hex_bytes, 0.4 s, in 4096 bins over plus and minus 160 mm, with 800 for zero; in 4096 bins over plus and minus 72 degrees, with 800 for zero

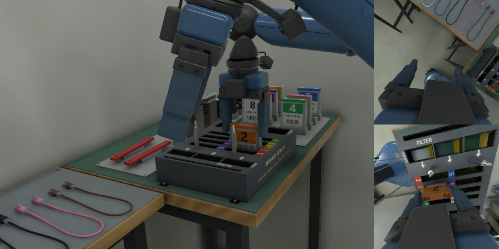R 110 252 779, 0 100 0, -84 0 55, 76. L -14 115 421, -34 94 5, 16 0 99, 94. Base. Camera 352, -2 29 96, 100 7 0

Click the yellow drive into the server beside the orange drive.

5E88865707FF8029EE1BD800800800800800800000800800800
